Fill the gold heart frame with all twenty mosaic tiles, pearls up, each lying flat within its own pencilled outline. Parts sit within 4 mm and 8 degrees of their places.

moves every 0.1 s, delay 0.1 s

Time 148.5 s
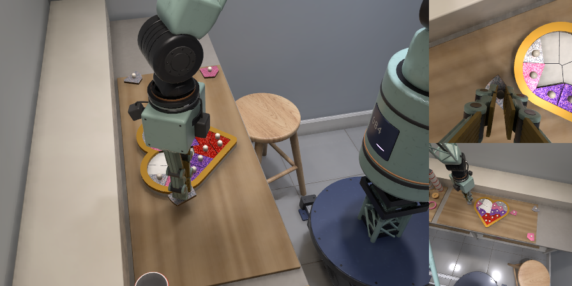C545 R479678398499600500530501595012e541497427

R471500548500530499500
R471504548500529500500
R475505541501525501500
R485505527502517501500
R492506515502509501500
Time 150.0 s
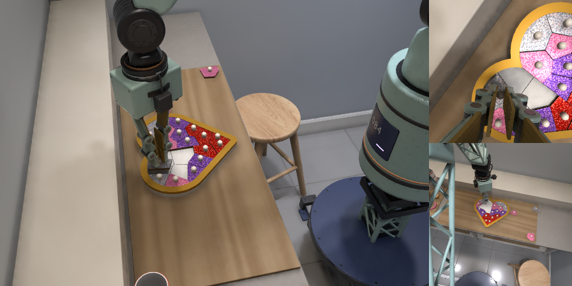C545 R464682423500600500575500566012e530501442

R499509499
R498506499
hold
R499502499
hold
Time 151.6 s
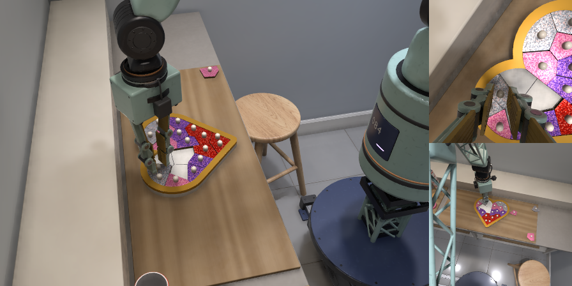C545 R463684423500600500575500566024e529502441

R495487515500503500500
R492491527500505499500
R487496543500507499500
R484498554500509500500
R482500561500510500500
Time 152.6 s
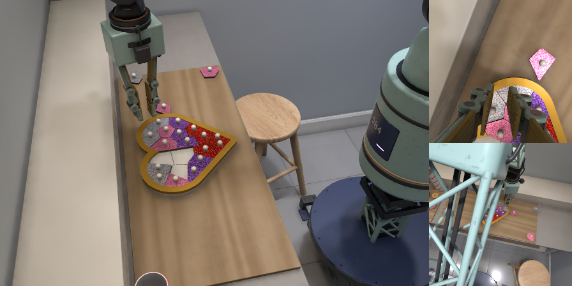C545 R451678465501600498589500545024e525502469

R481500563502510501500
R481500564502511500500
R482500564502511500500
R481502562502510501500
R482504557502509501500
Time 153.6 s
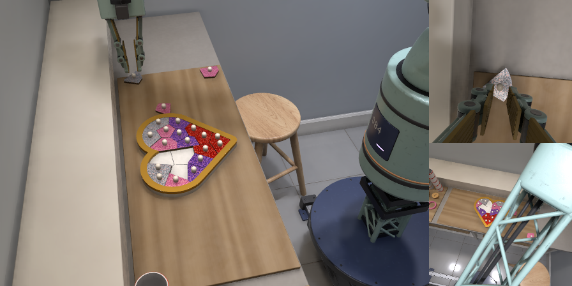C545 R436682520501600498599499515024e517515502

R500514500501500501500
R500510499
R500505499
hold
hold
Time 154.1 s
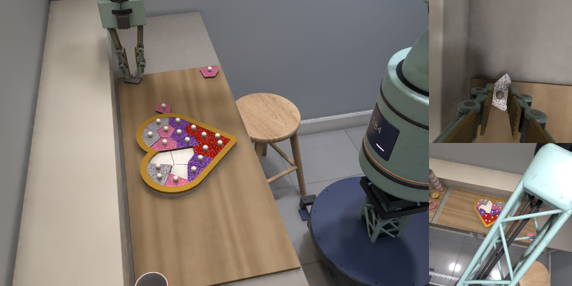C545 R436689521500600499599500515024e514518502

hold
R500500500500500500476
hold
hold
hold
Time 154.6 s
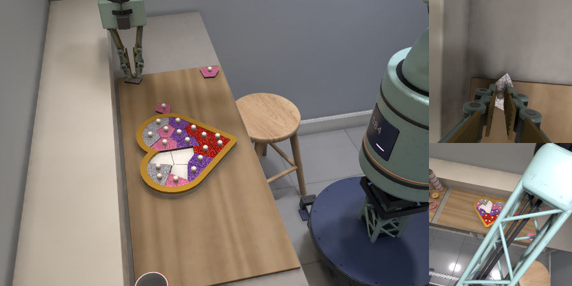C545 R436689521500600500599500515012e514518502

R500499500
R500492500
R500483499
R501476498500499500500
R502474495500497500500
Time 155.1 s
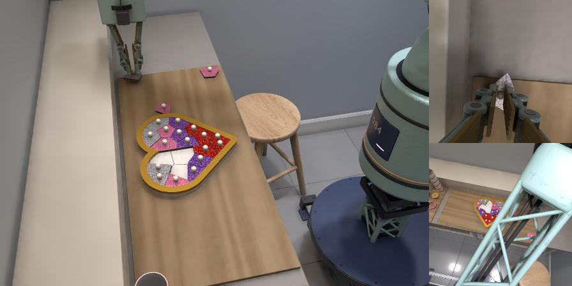C545 R436684521500600500599500515012e516516502

R506478484500489499500
R510485471500480499500
R515493454501470499500
R521497441500462499500
R524499433500457499500
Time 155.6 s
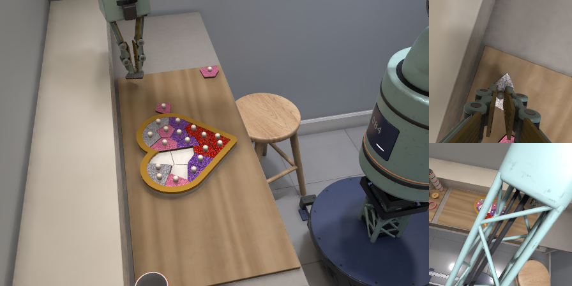C545 R441676506500600501588500547012e521508494

R525500432499455499500
R524500431499454499500
R524500431498454498500
R525500431498454498500
R525500431498454498500
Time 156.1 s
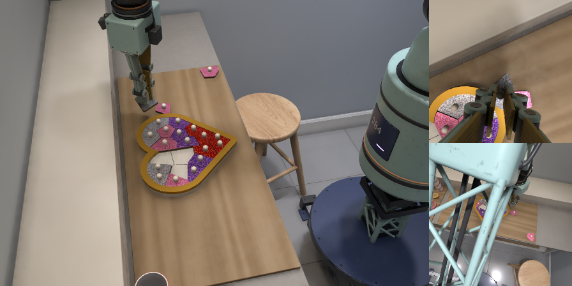C545 R452676471499600502526498597012e527500473

R524501431498455498500
R523503433499456498500
R520504442498461498500
R517504453498469499500
R510505470497480499500
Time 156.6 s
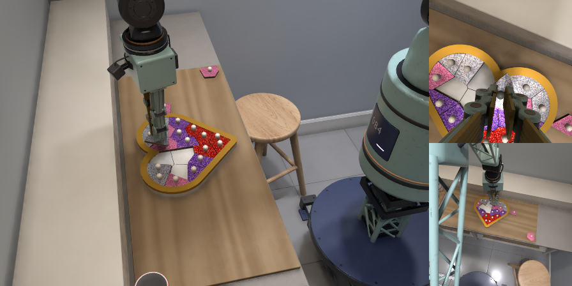C545 R464677438500600503452498588012e532497452

R506505483498489499500
R502505495498496499500
R500504499
hold
hold
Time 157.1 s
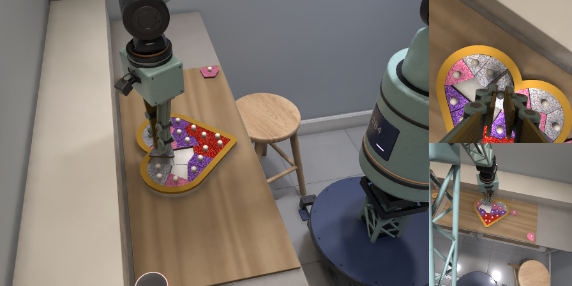C545 R466679432500600500440500580012e532498447

hold
R500505500
R499511500
R499515499
R499513500
R499508500
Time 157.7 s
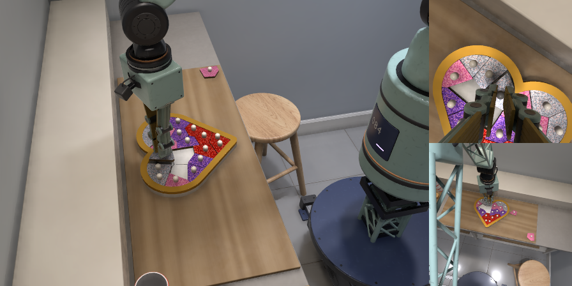C545 R465683432501600500440500580012e529501446

R498505500
R499503500
R499502500
R500501500
hold
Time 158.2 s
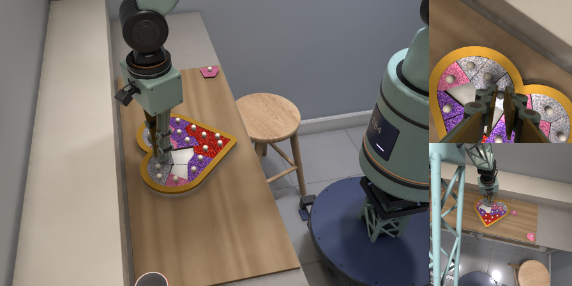C545 R465686432500600500440500580012e528502446

hold
R500501500500500500512
hold
hold
hold
R500496500
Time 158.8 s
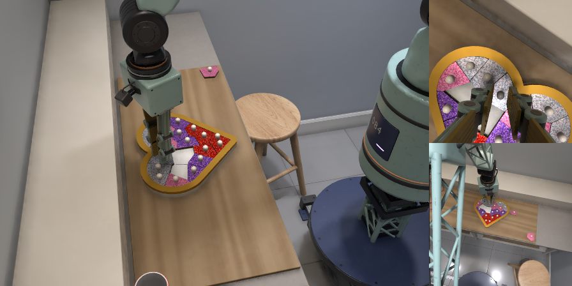C545 R465686432500600500440500580024e527503446

R500492500
R501487501
R501485502
R503485510500502500500
R505488521500503500500
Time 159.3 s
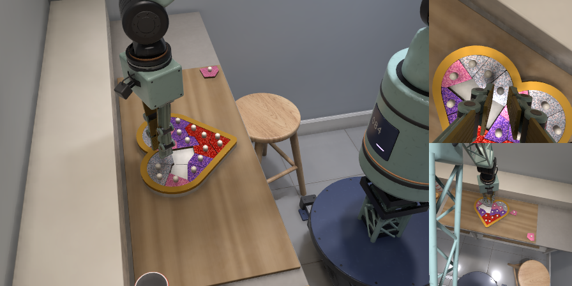C545 R465681432500600500440500580024e530500447

R509493535500505500500
R513497548500507500500
R517499558500509499500
R518500562500510499500
R518500563501510499500
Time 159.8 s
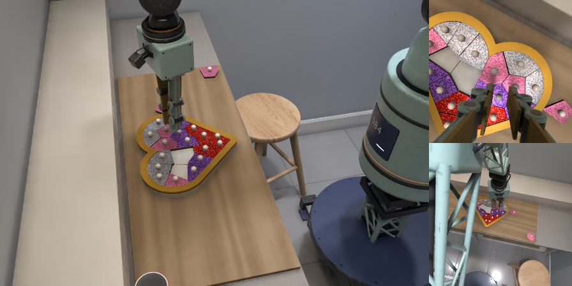C545 R472678454500600499450501587024e534494459

R518499563501510500500
R518500563502510500500
R518501563502510499500
R518500563502509499500
R518500564502509499500
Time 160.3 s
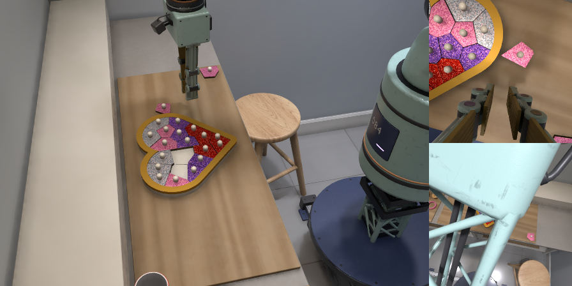C545 R481678486499600498466501594024e538490480

R519500563502510499500
R518500563502510499500
R517502560502509499500
R515505555503508499500
R512510543503507499500
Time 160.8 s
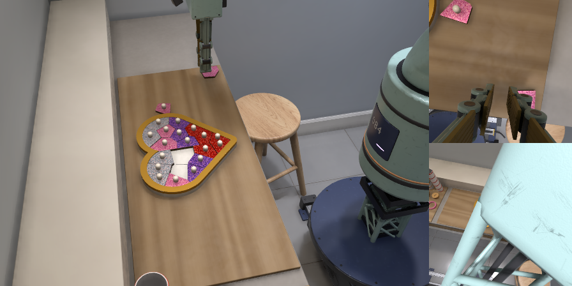C545 R491679518499600498482502598024e544489501

R507514528503505499500
R504517515
R501519506
R500516501502500500500
R499512500
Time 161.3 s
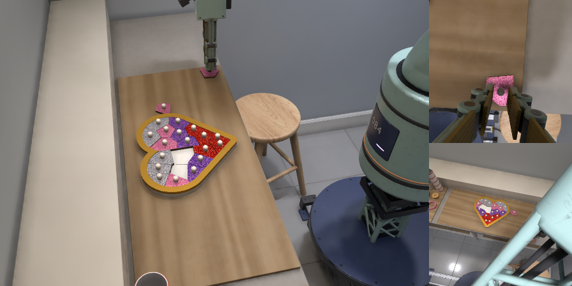C545 R494686529500600499488501599024e541494511

R500507500
R500503500
hold
hold
hold
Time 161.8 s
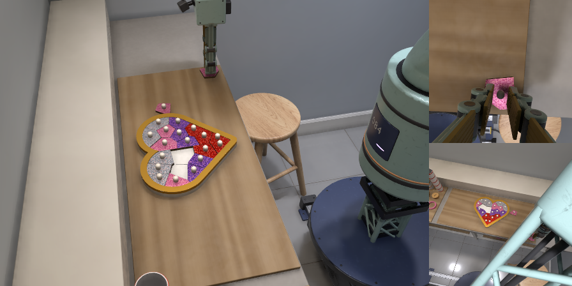C545 R494689528500600500488500599024e538496511

R500500500500500500476
hold
hold
hold
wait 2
R500495500
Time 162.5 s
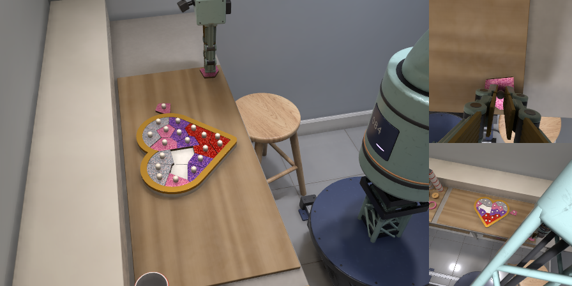C545 R494689528500600500488500599012e538496511

R500487500
R500479499
R500475498
R499477491
R497482480
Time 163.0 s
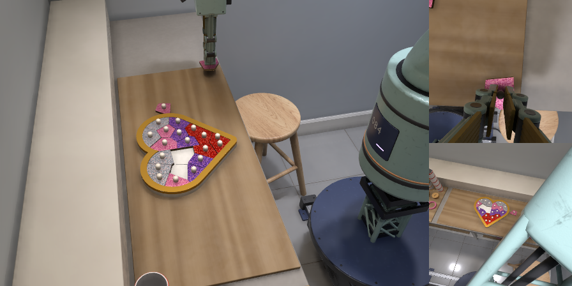C545 R494680528499600500488499599012e544491509

R494490465500501499500
R492495451500502499500
R490499441499502500500
R490500437
R490500437498501500500
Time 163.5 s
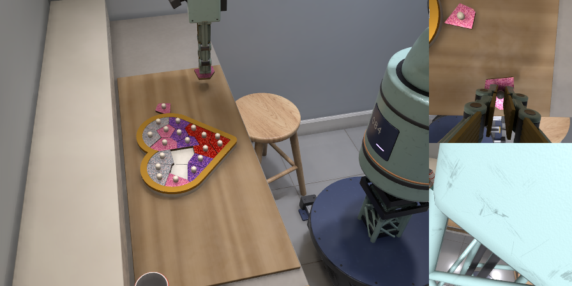C545 R490676506500600502491498600012e545487495

R489500437497502500500
R489500437497502500500
R490500436497502500500
R490500436
R490500437497502501500
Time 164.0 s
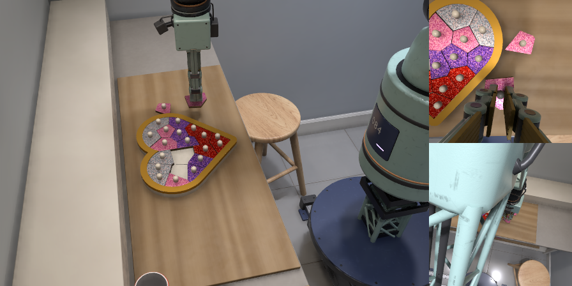C545 R484676474501600502494498600012e541488474

R489501437497502501500
R490502437497502500500
R490503442
R492504450498501500500
R494505463
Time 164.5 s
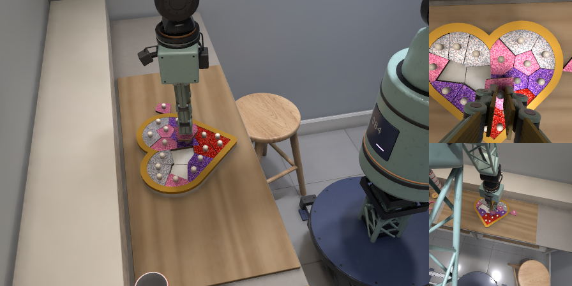C545 R479677443501600502497498600012e539491454

R497506478
R498505491
R499504498
R499502500498501500500
hold
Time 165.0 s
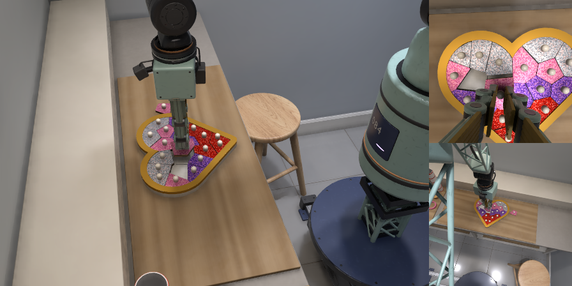C545 R478679435500600500497500600012e537494448

hold
hold
R500505501
R500509500
R499512500
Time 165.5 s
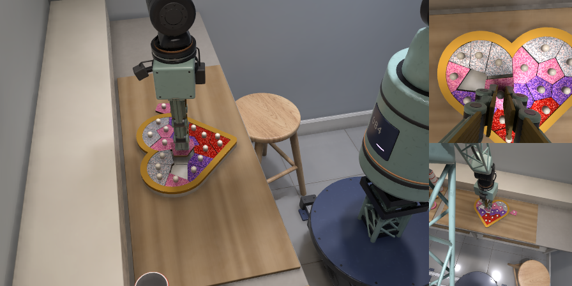C545 R478680435500600499498501600012e536494449

R500510500
R500509500
R500507500500499501500
R500504500
R500502501
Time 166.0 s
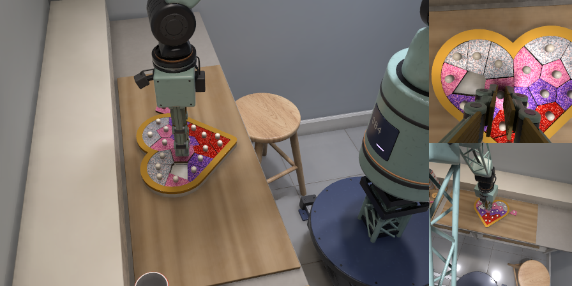C545 R477685435500600499497501600012e533497448

R501502501
hold
R500502500
hold
hold
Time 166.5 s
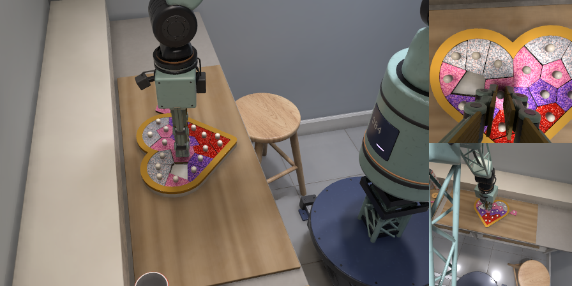C545 R477686435500600499497501600012e533497448

R500500500
R500500500500500500512
hold
hold
hold
R500499500
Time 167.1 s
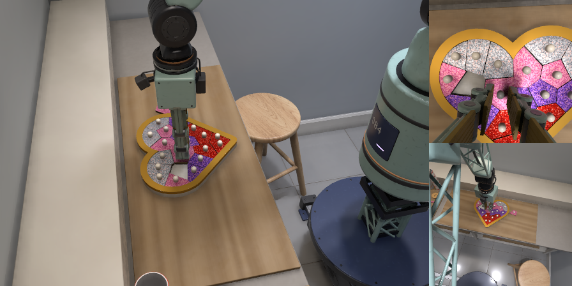C545 R477686435500600500497500600024e533497448

R500495500
R500490500
R500485502
R498484505
R495487516
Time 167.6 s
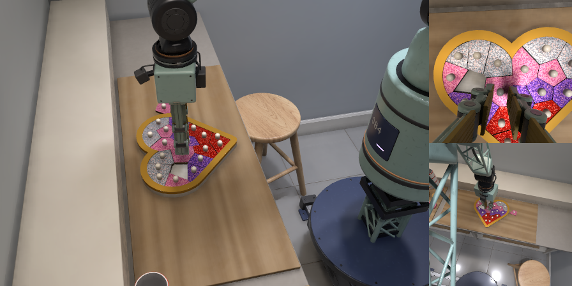C545 R477681435500600500497500600024e535495448

R490491528500501499500
R484495545
R480498557
R478501565
R478501566501501501500
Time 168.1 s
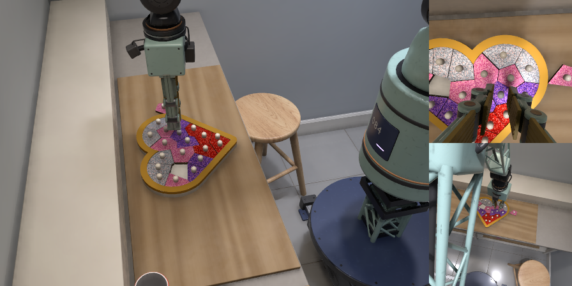C545 R471678456501600499498501600024e535494460

R479504561
R482508554
R487513538
R492516523
R497518509
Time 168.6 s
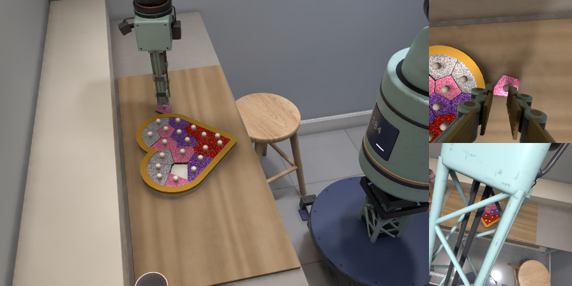C545 R462681482501600498499502600024e529499479

R499518503
R501513499
R500510499
hold
hold
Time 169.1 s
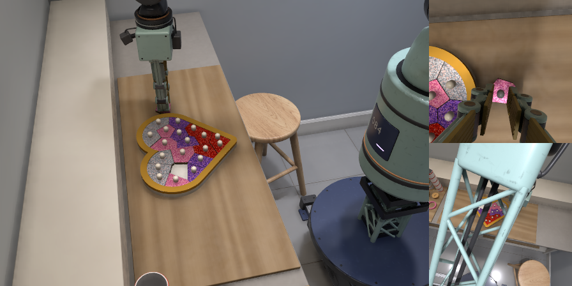C545 R462689483500600500499500600024e524503480

hold
hold
hold
R500500500500501500476
hold
hold
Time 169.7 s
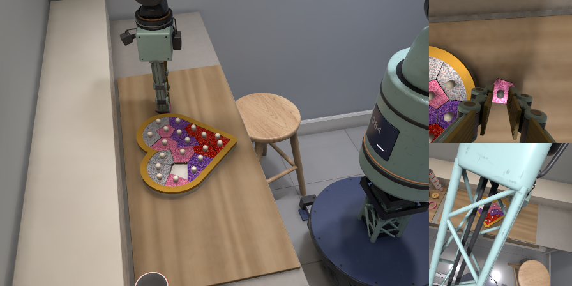C545 R462689483500600500499500600022e524503480

hold
hold
hold
R500496500
R500488500
R500479499
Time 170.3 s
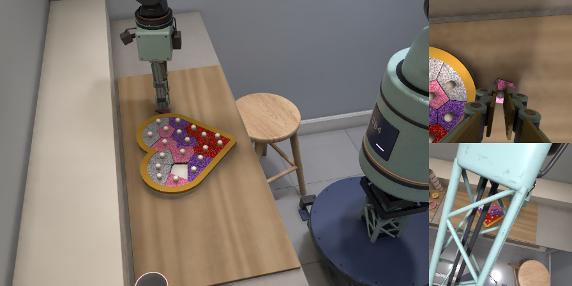C545 R462688483500600500500500600012e524503480

R501475498
R503477490500499499500
R506482478
R509489461
R513495445
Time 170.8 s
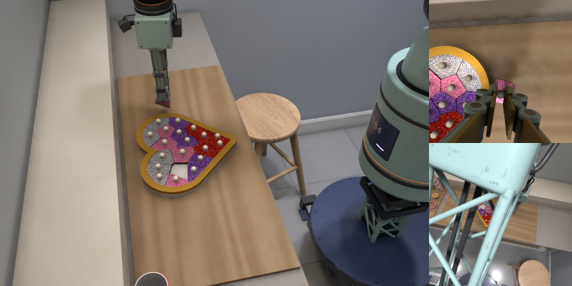C545 R463677477500600500499500600012e531496477

R516499435500499500500
R518501431
R519500430498498499500
R519501430
R517503435
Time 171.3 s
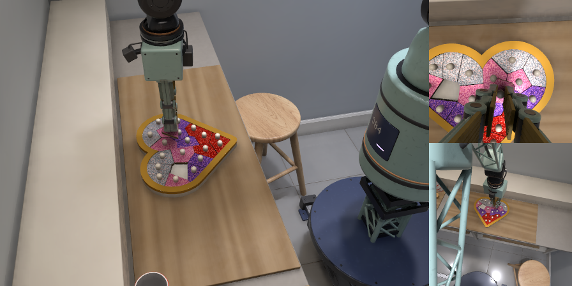C545 R471676444499600502497498600012e536493456

R514504445497499499500
R510505461
R506505477
R503504490
R501503497
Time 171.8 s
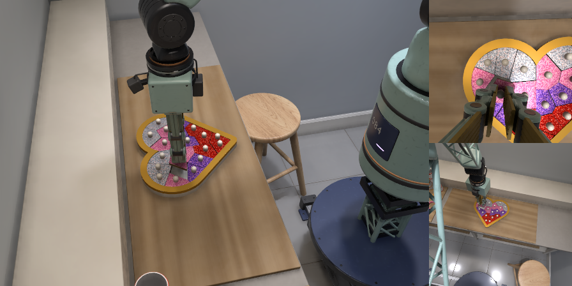C545 R476678422500600501496499600012e538494441

R500502500
hold
hold
hold
R500505500
R499509499500501500500
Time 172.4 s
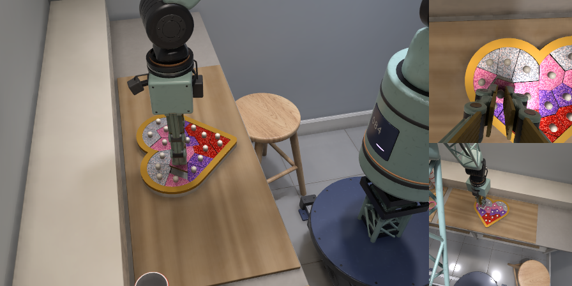C545 R477679422500600499496501600012e537495441

R499512499
R500510500
R500508500500500501500
R500507500
R500505500
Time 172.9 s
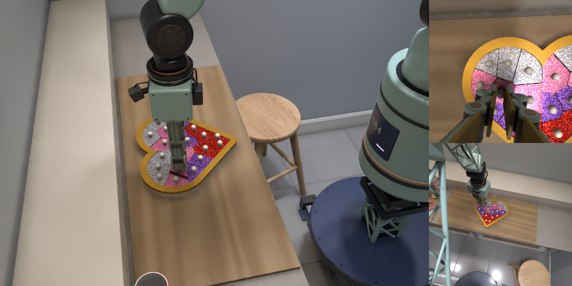C545 R476684422500600499497501600012e534498440

hold
R501502500
R500502500
hold
hold
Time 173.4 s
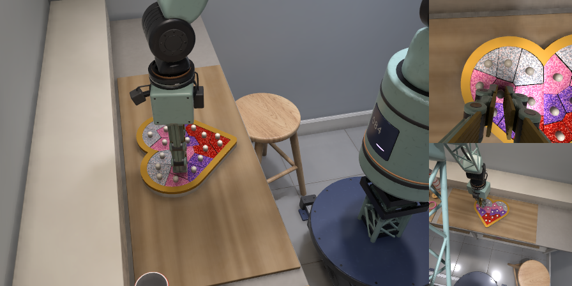C545 R476686422500600499497501600012e533499440

hold
R500500500500500500512
hold
hold
hold
hold
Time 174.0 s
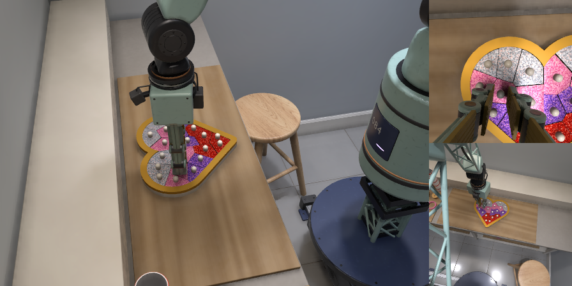C545 R476686422500600499497501600024e533499440

hold
R500496500
R500489500
R501478500
R500470500
R500466500
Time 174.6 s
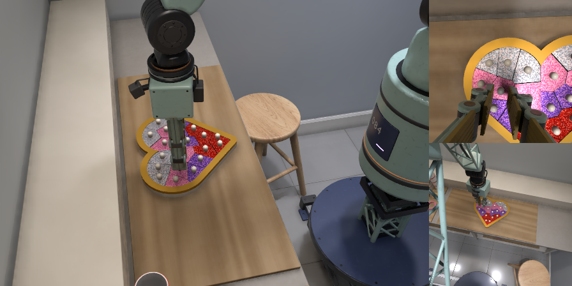C545 R477680422500600499497501600024e536496441

R500468500
R500477500
R500489500
hold
hold
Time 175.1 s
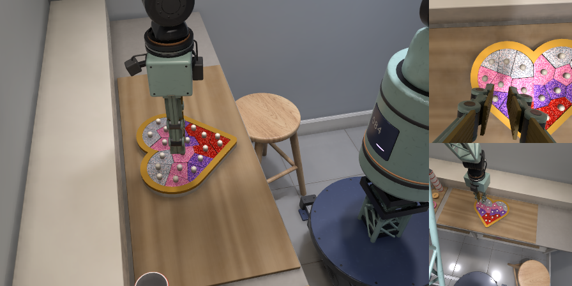C545 R476668422500600499497501600024e545489443

hold
R501498502500500500540
R503495504500500500540
R509486510500500500540
R514478515500500500540
R520468522500500500540
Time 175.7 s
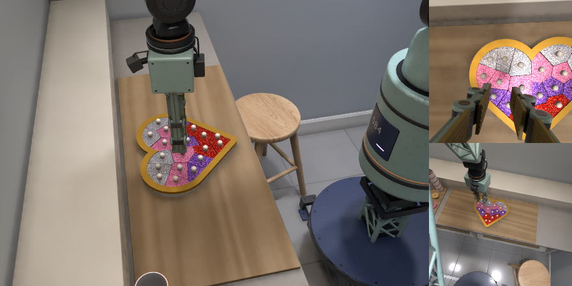C545 R478666423500600499497501600041e547487445

R524464526501500499540
R526461528501500499540
R526461527501500499540
R522466525501500499540
R518473520501500498540
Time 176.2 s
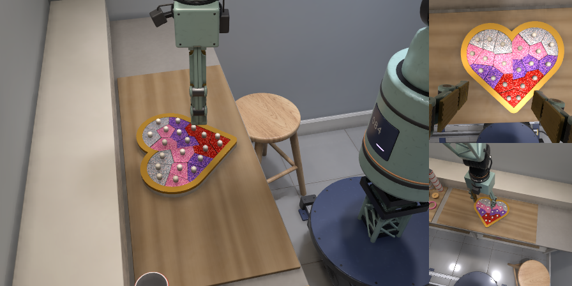C545 R490648436498600499497501600113e566474455

R511483513501500498540
R507491507501500498534
hold
hold
hold
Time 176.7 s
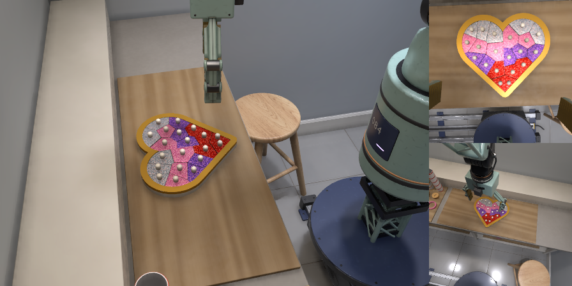C545 R496639442499600499497501600176e576469459

R500500500501500499500
hold
hold
hold
hold
